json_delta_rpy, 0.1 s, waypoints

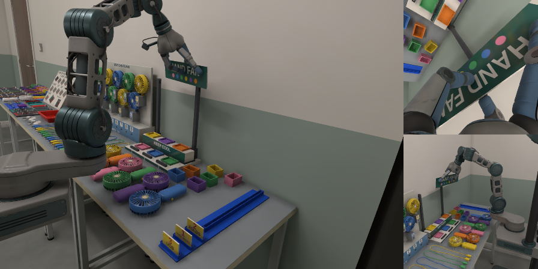R 627 28 413, 55 -2 -84, 83 -9 55, 0, tips 0 -4 154, 117 0 144, 0 12 158, -117 0 144. Base. Camera -7 -760 464, 67 68 -30, 73 -68 7

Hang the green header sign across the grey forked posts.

{"arm": {"position": {"x": 9.8, "y": 64.2, "z": 2.7}, "rotation": {"roll": 0.0, "pitch": -0.4, "yaw": 0.8}, "thumb": {"thumb_x": 0.0, "thumb_y": 11.5, "thumb_z": -7.2}, "index": {"index_x": -6.8, "index_y": 0.0, "index_z": 4.8}, "middle": {"middle_x": 0.0, "middle_y": -34.5, "middle_z": -25.5}, "ring": {"ring_x": 6.8, "ring_y": 0.0, "ring_z": 4.9}}}
